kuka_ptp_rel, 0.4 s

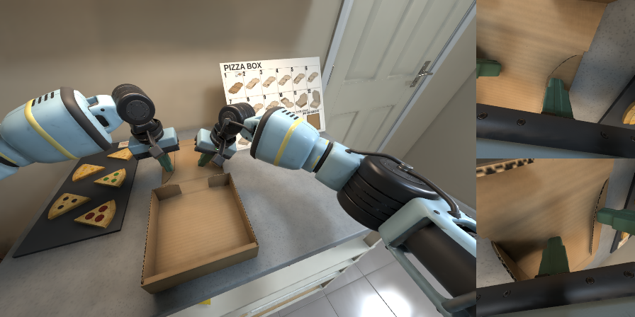R joints 116 -1 -76 59 -91 65 -140, 622 141 17, 14 56 -82, -31 81 50, 0. L joints 123 43 -83 93 87 -90 70, 588 236 24, 14 -5 -99, -34 93 -9, 0. Torso joints 328. Base. Head 3 39. Camera 223 4 360, 78 4 -63, 5 -100 0

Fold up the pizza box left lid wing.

R: PTP_REL {A1 -0.02, A2 -0.02, A3 0.00, A4 -0.05, A5 0.00, A6 -0.01, A7 -0.03}
L: PTP_REL {A1 -0.37, A2 2.06, A3 4.55, A4 0.74, A5 3.49, A6 3.72, A7 -0.59}
L: GRIP(0.2)
